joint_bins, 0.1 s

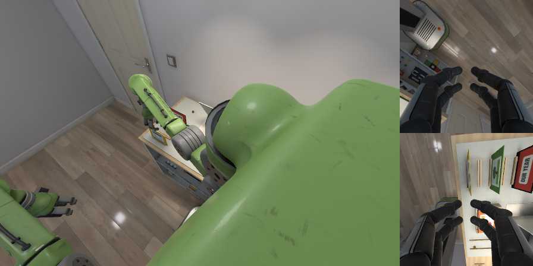R joints 13 -1 86 25 58 -144 135, 537 -298 252, 0 1 -100, 0 -100 -1, 15, tips 18 -15 147, 18 15 146, -18 15 146, -18 -15 146. L joints 0 -3 79 34 57 -143 -81, 543 200 223, 0 0 -100, 73 68 0, 15, tips 19 16 146, 18 -15 146, -18 -16 147, -18 16 147. Torso joints 839. Base. Head -54 54. Camera 76 -59 826, 34 -47 -81, -81 -58 0

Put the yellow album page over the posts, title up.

128 138 108 131 119 141 117 32 128 128 128 128 128 128 128 128 128 128 128 128 128 128 128 128 128 128 128 31 128 128 128 128 128 128 128 128 128 128 128 128 128 128 128 128 128 128
